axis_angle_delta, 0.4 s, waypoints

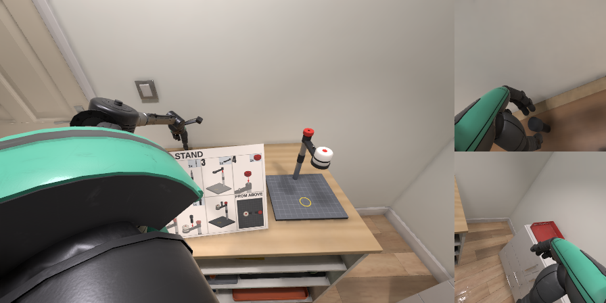R 386 -299 388, 0 0 -100, 100 0 0, 96, tips 15 -12 123, 21 106 124, 4 106 125, -13 107 122, -28 104 102. L 347 803 75, -1 0 -100, -39 -92 0, 40, tips 15 -20 124, 23 -74 125, 6 -75 125, -10 -40 65, -21 -39 59. Base. Head 52 36. Camera 78 69 593, 47 63 -61, 78 -62 -4

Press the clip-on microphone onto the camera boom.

right position: 0.0 0.0 0.0
left position: -0.1 0.1 -0.8; rotation: 0.79 -0.16 0.59 0.1; gripper: 4.2; thumb: 0.0 0.2 0.0; index: 0.0 -0.1 0.0; middle: 0.0 0.0 0.1; ring: 0.0 0.0 0.0; little: 0.0 0.0 0.1
base: 0.0 0.0 0.0
